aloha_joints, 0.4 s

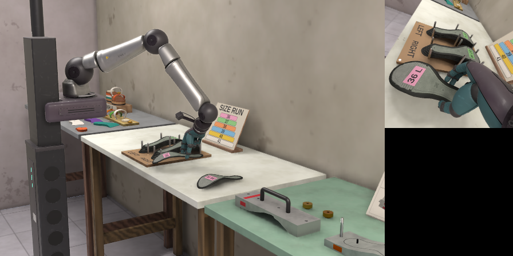R joints 43 70 -10 71 -143 -78 43, 404 -279 59, -21 12 -97, 33 94 5, 42, tips 15 17 124, 24 75 125, 7 74 125, -9 41 58, -21 41 53. Torso joints 781. Base. Camera -618 -2057 601, 50 84 -21, 86 -51 0
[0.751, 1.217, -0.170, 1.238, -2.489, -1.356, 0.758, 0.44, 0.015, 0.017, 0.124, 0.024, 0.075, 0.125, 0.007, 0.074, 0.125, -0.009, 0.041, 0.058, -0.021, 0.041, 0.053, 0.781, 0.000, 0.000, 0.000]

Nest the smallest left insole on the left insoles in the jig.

[0.763, 1.016, -0.156, 1.519, -2.313, -1.198, 0.899, 0.28, 0.017, 0.044, 0.118, 0.023, 0.061, 0.122, 0.005, 0.062, 0.121, -0.010, 0.042, 0.056, -0.021, 0.042, 0.051, 0.781, 0.000, 0.000, 0.000]
